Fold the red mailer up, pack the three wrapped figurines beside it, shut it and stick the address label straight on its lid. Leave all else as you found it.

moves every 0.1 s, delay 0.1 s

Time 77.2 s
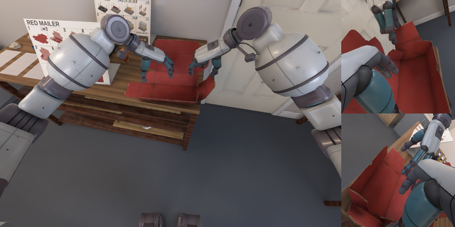C557 R533607375504596529401500512041t521515653i522599654m509554591e630597287 L484611379507600493406504466108t522506653i530378654m506378654e382595301

R463527499517499501500t500496500i500506500 L474499503484477491500
R473536502512499501500t500492500i499510500 L474500503484477491500
R482543504 L474500503484477491500e480501478
R490545505503500500500 L475500502485477490500
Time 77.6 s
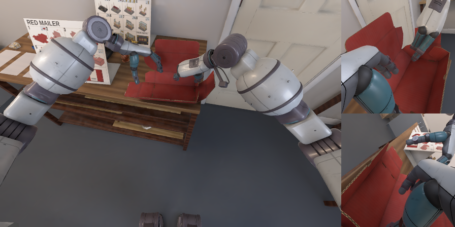C557 R520621376503589546401498510049t521511653i521605654m508554592e625607282 L474610380527593475425504434108t522506653i530378654m506378654e374597292

R495540504 L477501503486477488500
R497533501 L481503505488477486500
R499523501 L485505507490477485500
R500515500 L489506507492477483500
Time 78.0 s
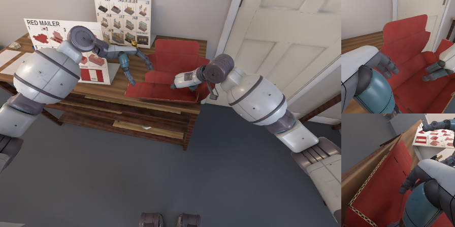C557 R519635377503588547401498511049t522510653i521606654m508554593e623613278 L466610382554580472452502412108t522506653i530378654m506378654e367601281

R500508500 L491507508493478483500
L492507507494479484500
L494506506495483487500
L496504504496488490500
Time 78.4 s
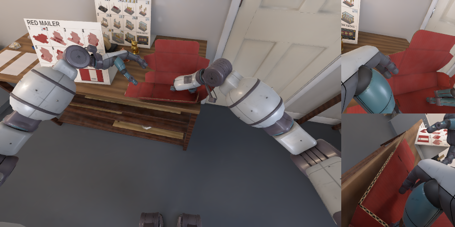C557 R519637377503588547401497511049t522510653i521606654m508554593e623613278 L464612386577562485481500402108t522506653i530378654m506378654e365607269

L498503502498493494500
hold
hold
hold
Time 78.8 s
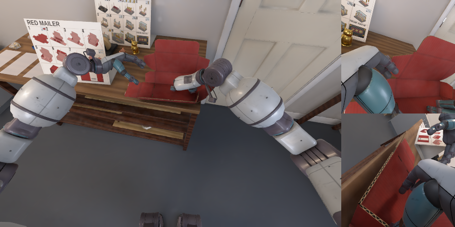C557 R519637377503588547401498511049t522510653i521606654m508554593e623613278 L463612386581558489487499401108t522506653i530378654m506378654e365609266

hold
L500500500
R500499499
R500499498 L500500499
hold
R500500499
hold
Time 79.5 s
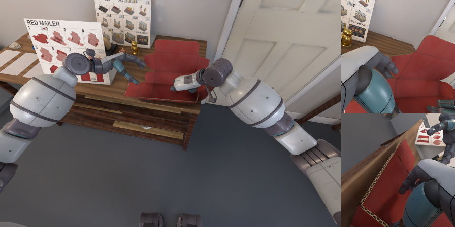C557 R519637377503588547401498511049t522510653i521606654m508554593e624613277 L463612386581558489487499401108t522506653i530378654m506378654e365609266

hold
R500501500
R500503500
R500506500
R500507500
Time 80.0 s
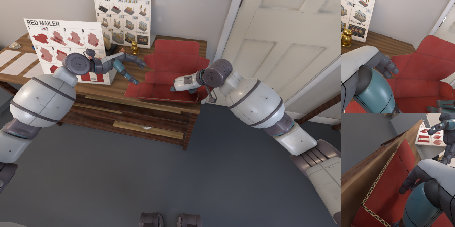C557 R519637377503588547401498511049t521510653i521606654m508554593e623614277 L463612386581558489487499401108t522506653i530378654m506378654e365609266

R501509500
R501510501
R501510502t503500501
R501511502t504500501
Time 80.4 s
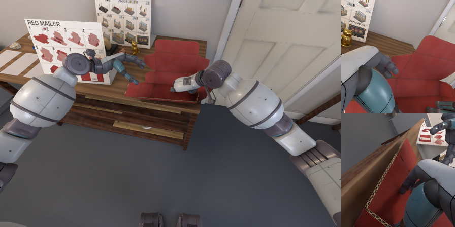C556 R519638377504588547401499511049t518510653i521605654m508554593e623614278 L463612386581558489487499401108t522506653i530378654m506378654e365609267

R501512503t505500501
R501513503t506500501i501500501
Rt507500501
Ri502501501
Rt508500501
Rt508500500
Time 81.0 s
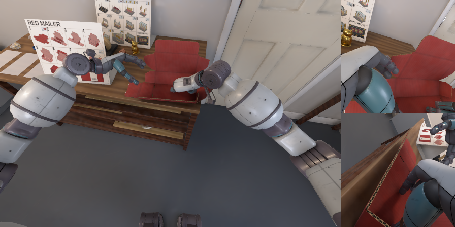C556 R519638377504588548401499511049t518510653i521605655m508554593e623614278 L463612386581558489487499401108t522506653i530378654m506378654e365609267

Rt509500500
Ri502502500 Li500499500
Rt510501501 Lt500507499i500491497m500496499
Lt499519494i500484493m500486494
Rt511501501 Lt500529486i500467480m500475487
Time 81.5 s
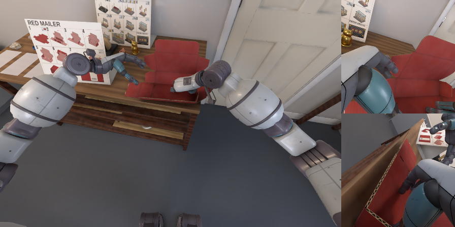C556 R519638377504588548401499511049t519510653i521605655m508554593e623614278 L463612386581558489487499401119t522514652i530370652m506373653e365609267

Lt500528482i500470479m500468480
Lt500520484i500480484
Rt511501501 Lt500510489m500486489
Ri501502500 Lt500504494
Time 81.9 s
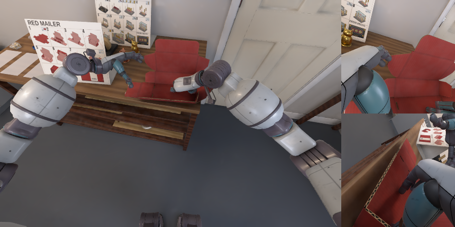C556 R519638377504588548401499511049t520510653i522605655m508554593e623614278 L463612386581558489487499401119t522543633i530341631m506342633e365609267

Rt511501501 Li500499499
Rt512501501 L500503502
L500507502
Ri501502500 L500513503499500500500
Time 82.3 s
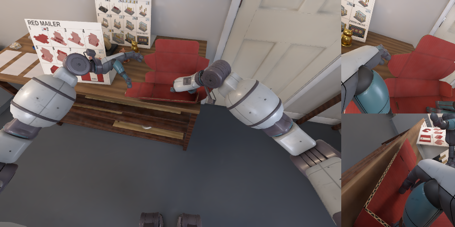C556 R519638377505588548401499511049t520511654i522606655m508554593e623614278 L463613386581558489487500401119t521544630i530340630m506340631e365609267

Rt512500500 L500521503
Rt513500500 L499528504498500500500
L498533504
L498534503498499500500e504507496
